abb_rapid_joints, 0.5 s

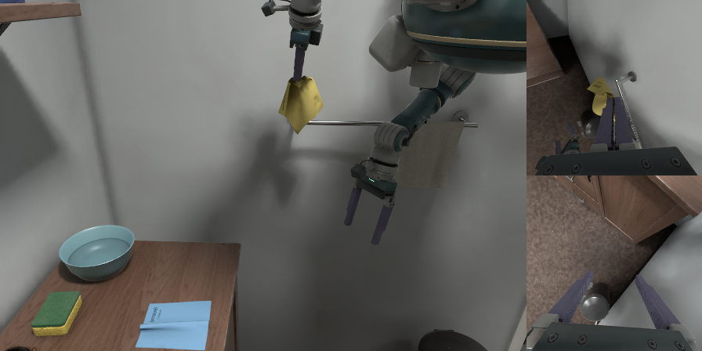R joints 32 15 -99 82 -151 54 9, 181 4 943, 5 21 -98, 98 -21 1, 80. L joints 92 23 -95 98 74 -63 -69, 417 -9 1271, 36 -31 -88, 43 -78 46, 2. Torso joints 861. Camera -214 692 1442, 66 -62 -43, -68 -73 1
T_ROB_R: MoveAbsJ [31.7,14.9,-99.3,82.3,-150.9,53.5,9.3], vmax, fine, tool0;
T_ROB_R: g_MoveTo 80.0;
T_ROB_L: MoveAbsJ [91.7,23.0,-94.5,97.5,73.7,-62.6,-69.3], vmax, fine, tool0;
T_ROB_L: g_MoveTo 2.3;
Set_torso [860.7];

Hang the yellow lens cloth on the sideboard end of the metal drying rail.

T_ROB_R: MoveAbsJ [31.7,14.9,-99.3,82.4,-150.8,53.5,9.3], vmax, fine, tool0;
T_ROB_L: MoveAbsJ [88.0,1.0,-91.4,79.4,67.0,-60.3,-53.3], vmax, fine, tool0;
T_ROB_L: g_MoveTo 5.2;
